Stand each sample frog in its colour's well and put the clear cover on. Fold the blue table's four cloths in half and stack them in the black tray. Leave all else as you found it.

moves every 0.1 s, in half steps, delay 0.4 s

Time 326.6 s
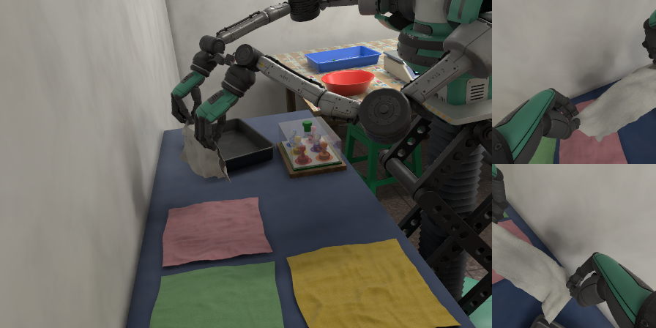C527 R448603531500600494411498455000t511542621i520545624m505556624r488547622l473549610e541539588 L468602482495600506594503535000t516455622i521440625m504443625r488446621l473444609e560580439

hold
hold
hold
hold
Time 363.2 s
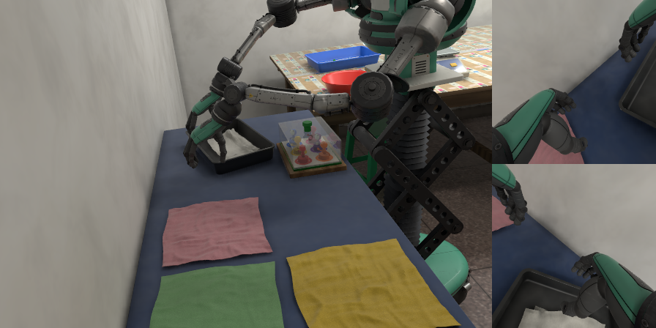C527 R455628560500600496403499477061t515508624i521585626m503585625r488586622l473588609e527547632 L460628511500600505600501496062t514492624i521415626m504415626r488414621l473412609e565584481

B500505500
B500514500
B501525500
R501498492500500500500 B501536500
B501545501
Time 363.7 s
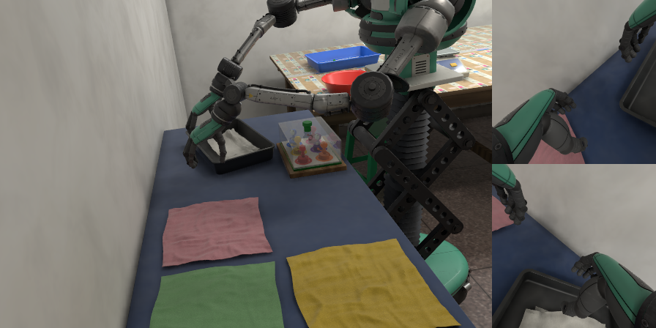C527 R455628560500600496403499477061t515508624i521585626m503585625r488586622l473588609e527547632 L460628510499600504600501496062t514492624i521415626m504415626r488414621l473412609e565584481

R501500494 B501552501
B501557501
B502561500
B502563500
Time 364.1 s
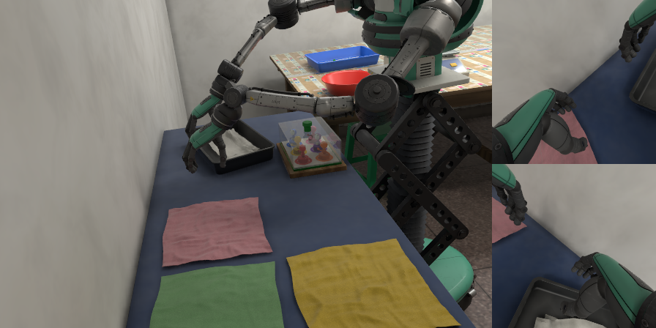C527 R456628550500600495403499477061t515508624i521585626m503585625r488586622l473588609e528547623 L460628500499600504600501496062t514492624i521415626m504415626r488414621l473412609e565584472

B502563500
B501562501
B501558501
B501553500
